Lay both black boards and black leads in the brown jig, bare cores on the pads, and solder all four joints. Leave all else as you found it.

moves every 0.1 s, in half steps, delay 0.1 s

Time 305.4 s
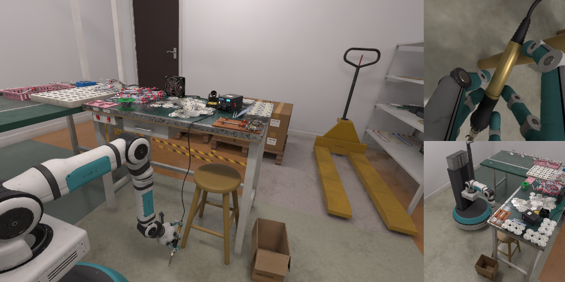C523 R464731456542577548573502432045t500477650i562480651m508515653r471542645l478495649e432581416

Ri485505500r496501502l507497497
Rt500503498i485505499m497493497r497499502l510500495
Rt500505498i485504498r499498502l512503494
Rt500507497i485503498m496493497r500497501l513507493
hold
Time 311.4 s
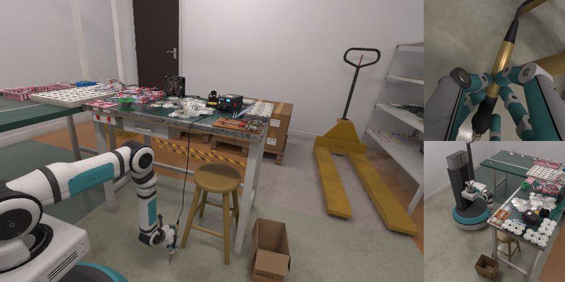C523 R461734461531569565580518442045t500482647i517490642m507514653r467547646l480495647e437588414

R493506511515490505500
R491508510514490503500
R490506508514492503500
R493506509514492503500
R493506509512494504500
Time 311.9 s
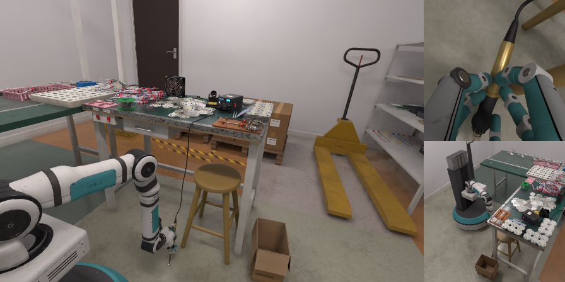C523 R458736464523561576583528452045t500482647i517490642m507514653r467547646l480495647e440595411

R496502506508496504500
hold
R500498500
hold
Rt500489500i510501504m502502501r502494501l494498499
Rt500490499i512501503m503504501r503491501
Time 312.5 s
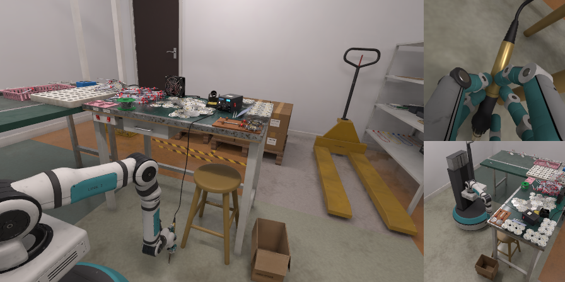C523 R457737465520558579584532455045t500482647i517490642m507514653r467547646l480495647e441599410

Rt500489499i515499505m504505501r502491501l494498499
Rt500491500i515497504m505505501r502493501l493498499
Ri514496504m505505501r500501500l493497501
Ri515495503m505505501r500503500l495498501
Ri515495502m505505500r499504499l498499501
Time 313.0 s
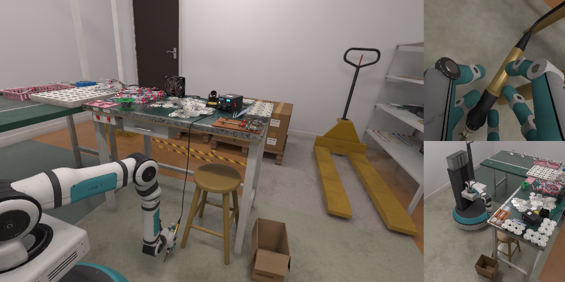C523 R457737465520558579584532455054t500466646i537488649m512519654r470538647l471492646e441598410

Ri515495501m504505500
Ri515495500
Ri515495499m500500499r500501500
Ri515495499m499498498
Ri515495498m498497498
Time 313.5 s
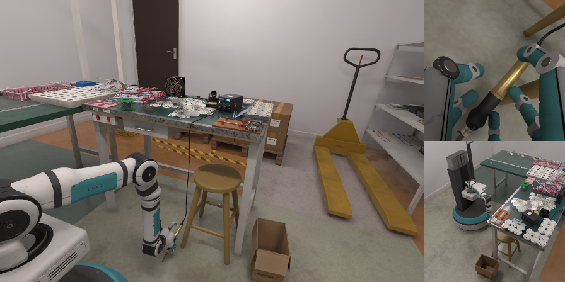C523 R457737465520558579584532455062t500465646i559481650m517525654r469542646l469491647e441598410

Ri515495497m498497498
Ri513496497m497496498
Ri510497498m498497498
hold
hold
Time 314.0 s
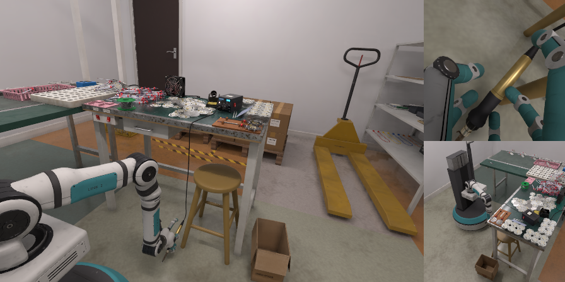C523 R457737465520558579584532455058t500465647i579474647m513520651r469543646l469491647e441598410

hold
R503498501496510501500
R503498503492522503500
R503498503491526503500
R503498503493526505500
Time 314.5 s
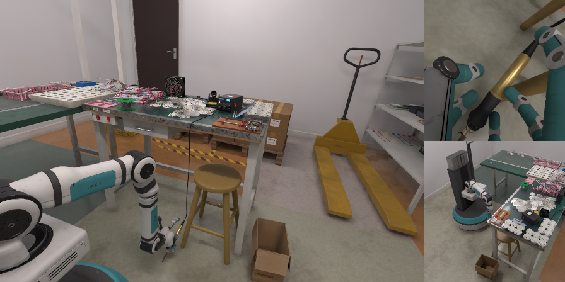C523 R458737465527561574578531446057t500465646i582474647m513519650r469543646l469491647e438597412

R503498503492528503500m501501499l500499500
R506498504492528503500
R506498504496528501500
R506498504496528500500
R504500505492526501500
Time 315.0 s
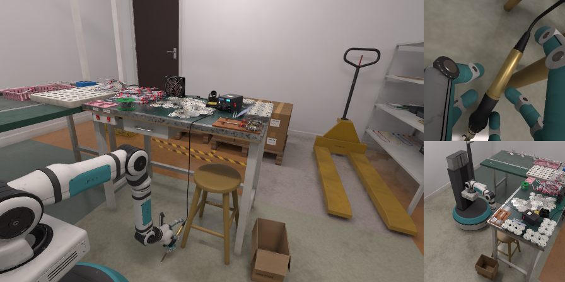C523 R460737466543566562560530426058t500465646i582474647m513520649r469543647l469490647e430594418

R507500506487524505500
R507504506482516509500
R508504510478510515500
R509504507476508515500
R507504508478506515500
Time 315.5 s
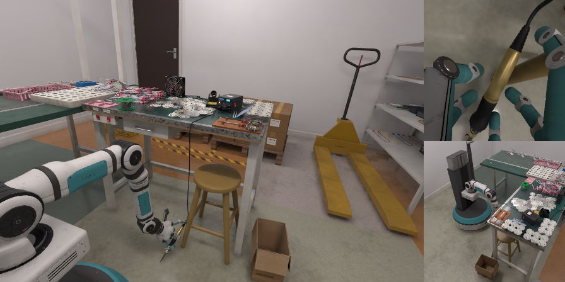C523 R462738467546578542545521413058t500465646i582474647m514520649r469543647l469490647e424591421

R502502506485502512500m501501499
hold
hold
hold
Rm501500499
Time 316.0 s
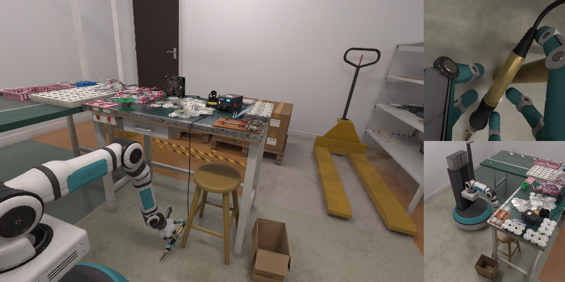C523 R463739468541584534543516411059t500465646i582474647m514521648r469543647l469490647e425589421

Ri498500499m501500499
Ri487504503m501501499
Ri485505504
Ri485505503
Ri485505502
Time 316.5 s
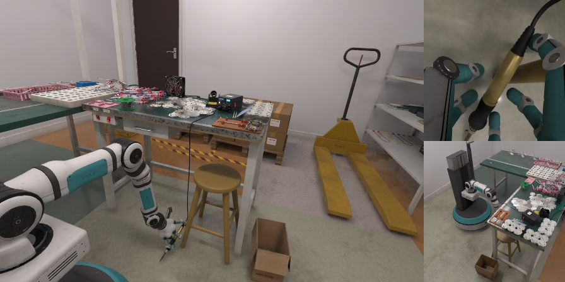C523 R463739468541584534543516411060t500465646i570477650m515521647r469543647l469490647e425589421

Ri486505501
Ri487504500
Ri490503499
Ri493502499
Ri494502498
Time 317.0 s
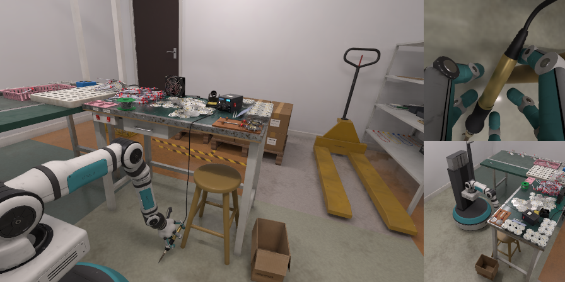C523 R463739468541584534543516411060t500465646i552483650m515521647r469543647l469490647e425589421

Ri495502498
Ri495501498
Ri495501498
hold
hold
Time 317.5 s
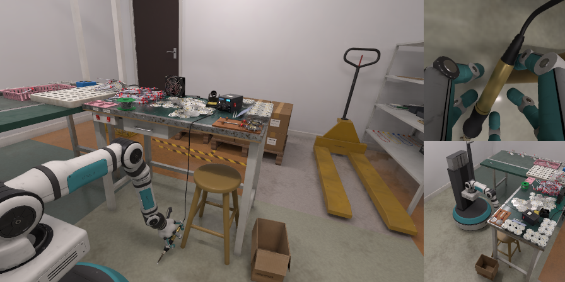C523 R463739468541584534543516411060t500465646i544485647m515521647r469543647l469490647e425589421

hold
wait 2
R497498497500504500500
R493498494500508500500
R491500493500510500500
R490500491500510500500m500500499
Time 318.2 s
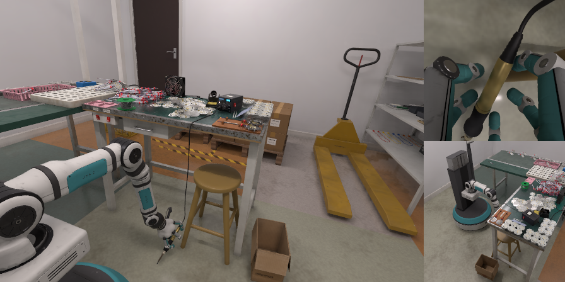C523 R462739467542584533540516410060t500465646i543486647m515521647r469543647l469490647e424588421

R490498491500510500500
R493498492500508500500
R496498495
R499498498500502500500
R500498500
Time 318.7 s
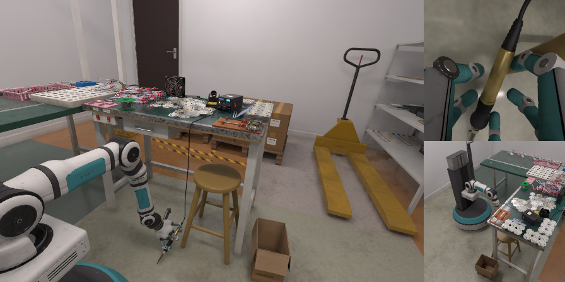C523 R460740465544584530533515407060t500465646i543486647m515521646r469543647l469490647e422588422

hold
Rt500511500m496495500r506491500l507502501
Rt500510502r506492501l506502501
Rt500511501m496495500r506492500l506502501
Rt500509499m496495500r506492500l508502499
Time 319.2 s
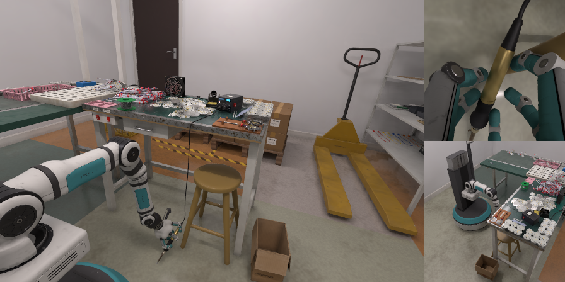C523 R460740465545584530533515407046t500474648i543486647m512518647r474537647l473492648e421588422

Rt500511498m496494500r506491499l508502499
Rt500514496r505490499l508502499
Rt500516495i497499499m496494500r504488498l508503499
Rt500517492i495497499m496494499r503486496l509504498
Rt500517490i493495498m497494499r502484495l511505496
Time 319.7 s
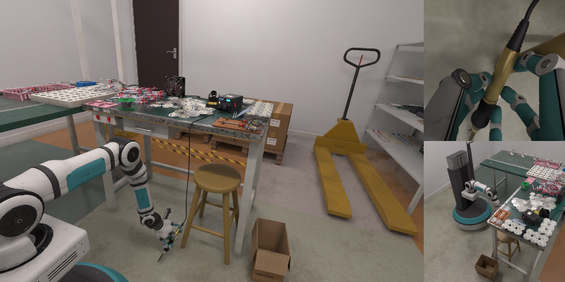C523 R460739465545585530533515407034t500481648i545488647m509513648r478534648l480493649e421588422

Rt500516488i492493498m497494499r501482495l512506494
hold
hold
Rt500501500i497496500m493490494r500493498l501502498
Rt500501501i495494501r500490497l500503498
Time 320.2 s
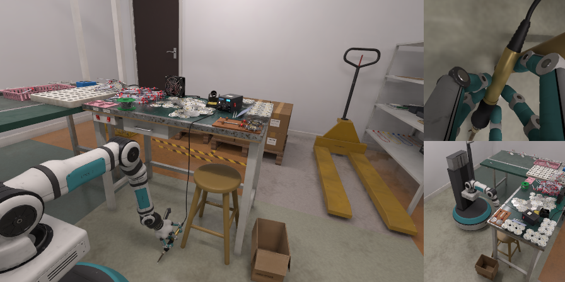C523 R460740465545585529533515407034t500481646i544488646m509513650r478534648l481493648e421588422

Rt500502501i494493501r500487496l500504498
R501498502t500506499i493493500r501485495l503507497
Rt500511497i492494499r501485496l506511495
Rt500515494i492495498m494493496r502486497l510514493
hold
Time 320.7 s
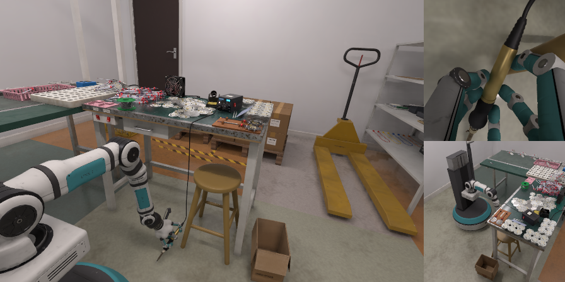C523 R460740465545584530533515407032t500478649i543485648m508510648r478530646l479490648e421588422

R497496499
R494482496t500505495i499500499r501498500l506506498
R490464491t500506493i499500498r501497499l509508496
R487454488t500507493i498500498r501495499l509509496
R483450483t500511493i496498498r501491498l510511495
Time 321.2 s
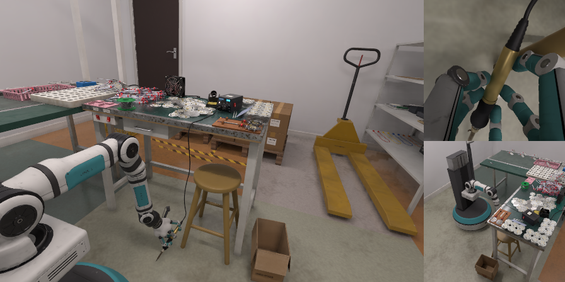C523 R458735464545584530533516407033t500479646i544487646m509511650r479533647l480492648e421584422

R478446474t500513494i495497499r500488497l510512494
R474442465t500515495i494495500r500486496l511513493
R471440457
R470440454t500502501i498498501r499496499l503502498
R469440452t500502501i497496501r499493499l505503497
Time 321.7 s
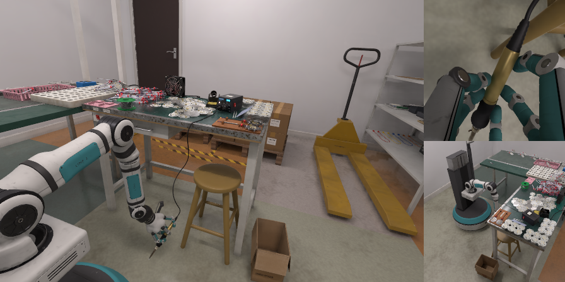C523 R452719455545584530533516407033t500481647i544488646m509512650r479533647l480493648e418568421

R467440452t500504500i496495501r498490498l507504496
R468442454t500507498i495494501r498488497l509507495
R471446457t500510495i493493499r498487496l511510494
R479456465t500513492i492493498l511513493
R484468474
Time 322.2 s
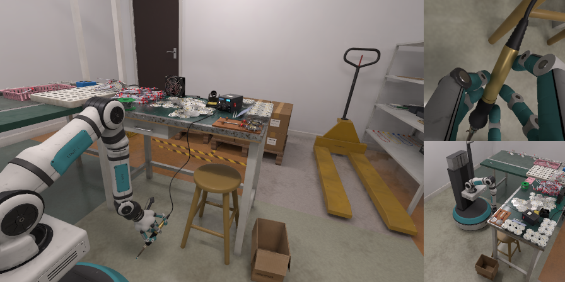C523 R443704443545584530533516407032t500479649i544487648m508511649r478530646l480491648e413551416

R493482486
R498494494t500503499i499499499r500499500l504504498
Rt500506498r500498501l506507497
Rt500508497i497498498r500496501l508509495
Rt500511495i496496498r500494500l511512493
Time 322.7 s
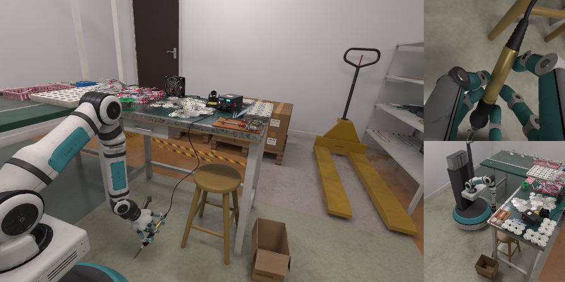C523 R442701440545584530533515407033t500479648i544488647m508511650r479532647l480491648e411546415

Rt500513494i495495498r499491499l511513493
Rt500514493i494493499r498489497l510514493
hold
hold
R500494500t500501500i499498501r498495499l503501499
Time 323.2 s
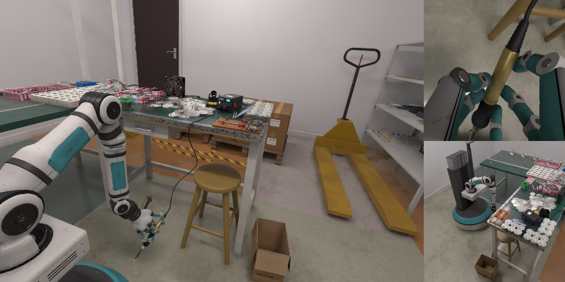C523 R442701440545584530533515407033t500481647i544488646m509512650r480533648l480494648e411546415

R500488500t500502499i498497502r497492497l505501498e498490501
R500482500i496495502r496490497l508502497e498484501
R500476500t500506497i495494502r496489497l510506495e499478503
R499470498t500510495i493493500r496489497l512511493e500472500
R500462500t500513493i492493498r497490498l510514493e500466500
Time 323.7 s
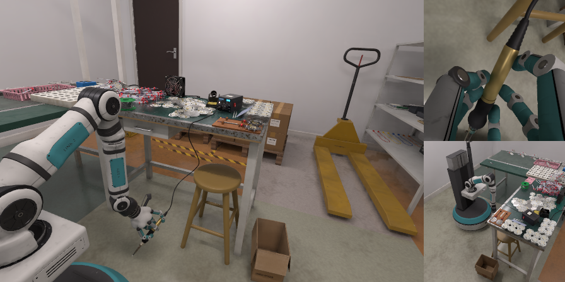C523 R442696440545584530533515407032t500478648i544487649m508510649r478529646l480489648e411543415

R502458499e500460500
R502452499e499456498
R499448498t500504499i499499498r501499501e499452496
R499448498t500506499i499498498e497450497
R499456498t500508498i499496498r500497501e498458501
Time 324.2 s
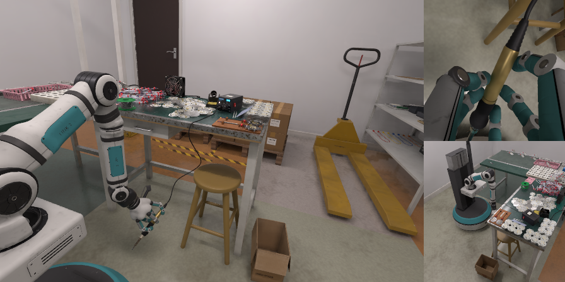C523 R442684440545584530533515407033t500479647i544487647m508512650r479532647l480492648e411531414

R500458500t500510497i497495498m493490494r498493500l508508495e500460500
R500456500t500511495i495494498m492490494r496489499l507506496e500460500
R502456499t500511494i494493499r496487497l506505497e500460500
R502456499e500460500
R500460500e499462503
